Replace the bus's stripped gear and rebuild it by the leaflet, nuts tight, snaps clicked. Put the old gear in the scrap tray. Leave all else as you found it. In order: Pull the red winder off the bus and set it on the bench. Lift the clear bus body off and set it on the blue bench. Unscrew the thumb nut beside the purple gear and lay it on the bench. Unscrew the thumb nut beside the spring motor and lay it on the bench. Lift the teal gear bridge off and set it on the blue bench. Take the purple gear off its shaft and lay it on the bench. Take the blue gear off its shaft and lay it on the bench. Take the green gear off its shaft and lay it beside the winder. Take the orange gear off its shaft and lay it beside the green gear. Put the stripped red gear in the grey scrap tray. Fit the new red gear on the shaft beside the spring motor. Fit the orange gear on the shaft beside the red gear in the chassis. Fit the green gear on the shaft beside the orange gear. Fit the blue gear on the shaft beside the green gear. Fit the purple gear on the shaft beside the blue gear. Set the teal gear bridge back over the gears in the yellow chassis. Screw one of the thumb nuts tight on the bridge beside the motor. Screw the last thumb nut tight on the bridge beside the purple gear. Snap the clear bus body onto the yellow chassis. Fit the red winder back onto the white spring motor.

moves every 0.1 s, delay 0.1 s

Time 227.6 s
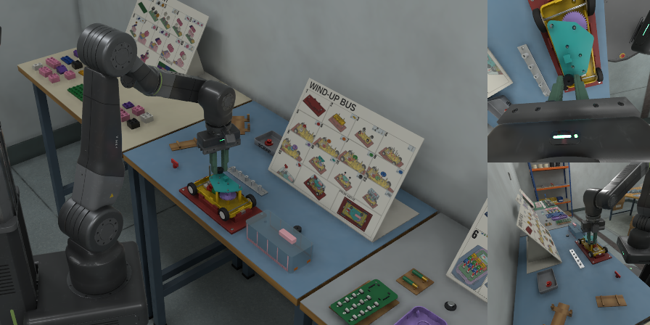C534 R478770640500600500408500461020e420657593

R500499500500550500500
R500499500500550500500
R500499500500544500500
R500499500500535500500
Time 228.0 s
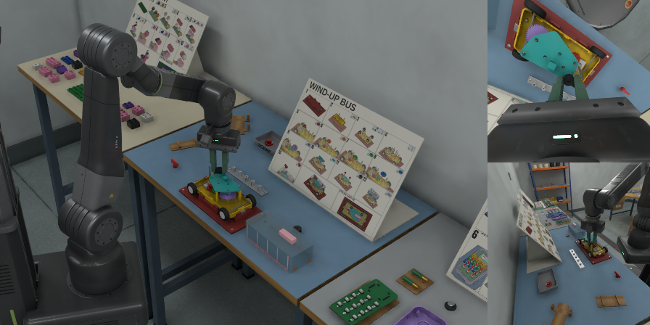C534 R478771640500600500406500534020e420657594

R500499500500520500500
hold
hold
hold
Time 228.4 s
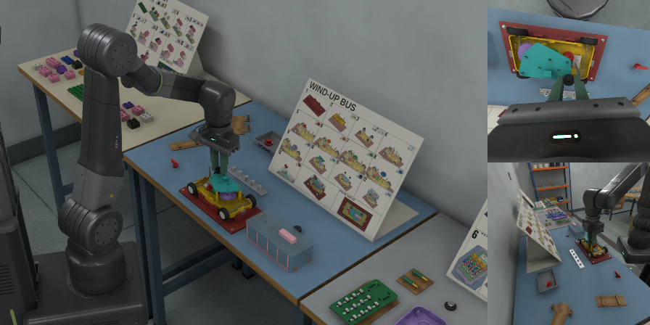C534 R479771640500600500422500562020e420657594

R500499500500507500500
R500499500500514500500
R500499500500517500500
R500499500500518500500
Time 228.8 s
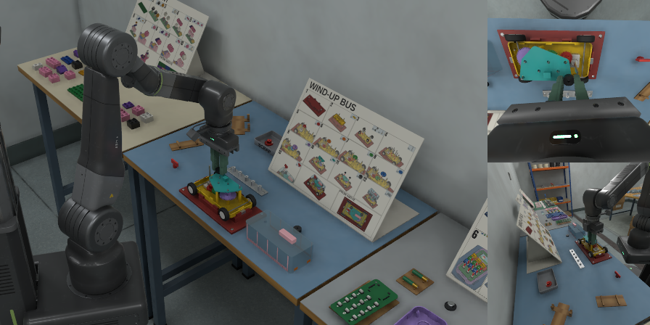C534 R479771640500600500431500572020e420657594

R500499500500518500500
R500499500500518500500
R500499500500518500500
R500499500500518500500
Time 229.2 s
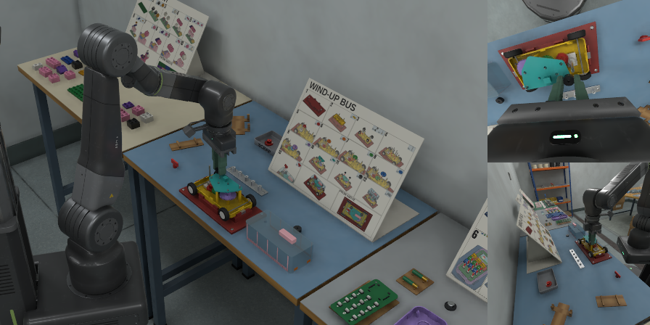C534 R479771640500600500452499588020e420657594

R500499500500518500500
R500499500500518500500
R500499500500518500500
R500499500500517500500
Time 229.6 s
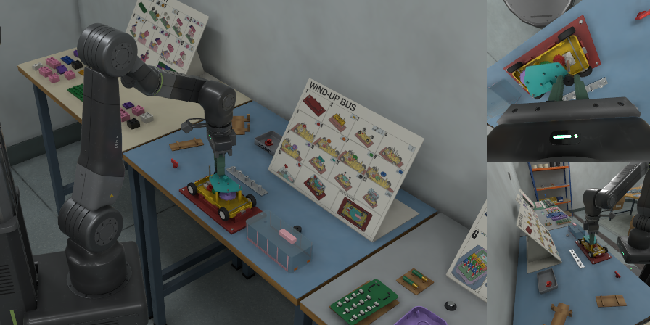C534 R479771640500600501476499597020e420657594

R500499500500513500500
R500499500500509500500
R500499500500508500500
R500499500500507500500
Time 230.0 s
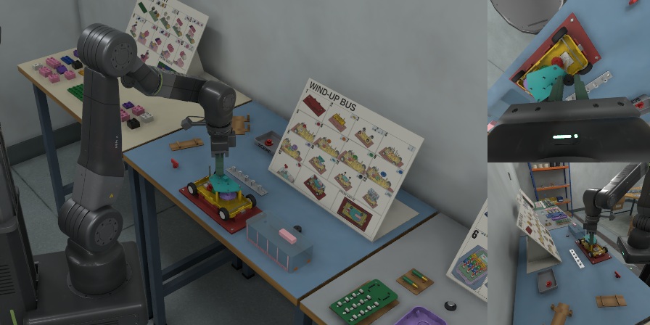C534 R479771640500600501493499600020e420657593

R500499500500507500500
R500499500500507500500
R500499500500507500500
R500499500500506500500
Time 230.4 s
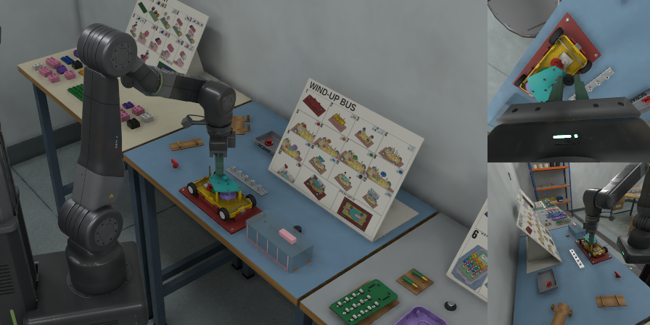C534 R479771640500600501502499600020e420657594

R500499500500506500500
R500500500500499500500
hold
hold
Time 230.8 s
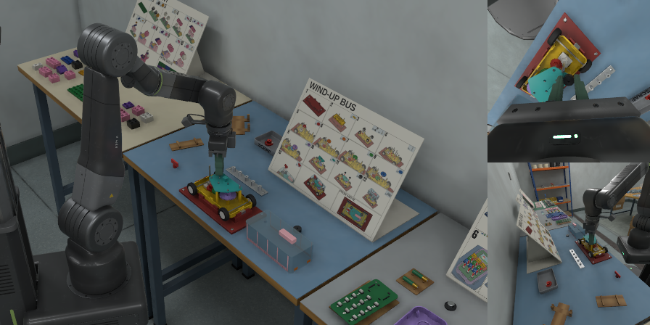C534 R479771640500600500504500600021e420657594

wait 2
R500500499500504500500
R500500499500509500500
R500500499500512500500
R500500499500512500510
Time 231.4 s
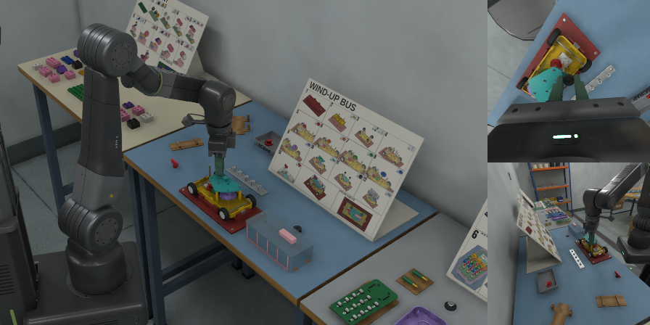C534 R479771640500600500509500600020e420657594

R499500499500509500509
hold
hold
R500499500
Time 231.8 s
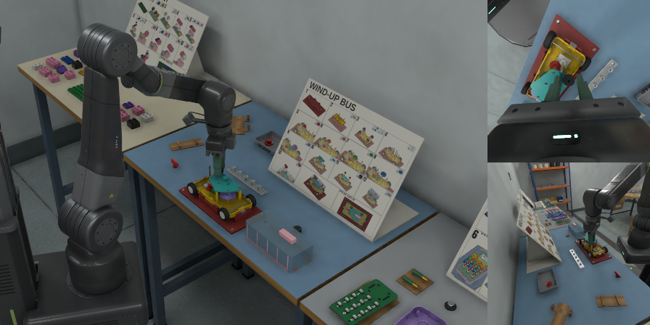C534 R478771640500600500521500598030e420657594

hold
hold
hold
hold
hold
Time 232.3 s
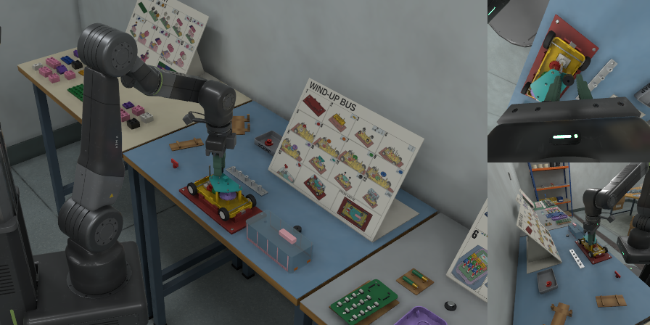C534 R479771640500600500521500598030e420657594

R500491499
R500481499
R502472497500497500500
R506470494500493500503
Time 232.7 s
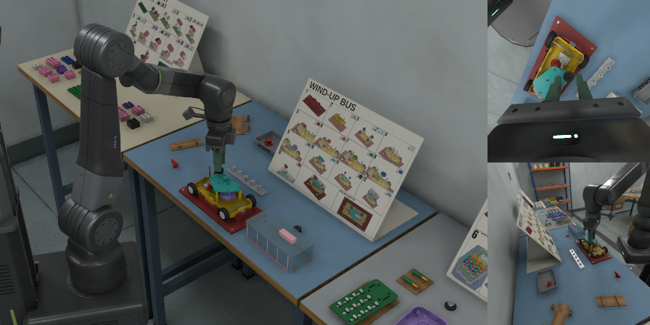C534 R479765640500600500521500598030e419656592

R514478488500486500500
R524488481500477500500
R535496473500466500500
R542499466500458500500
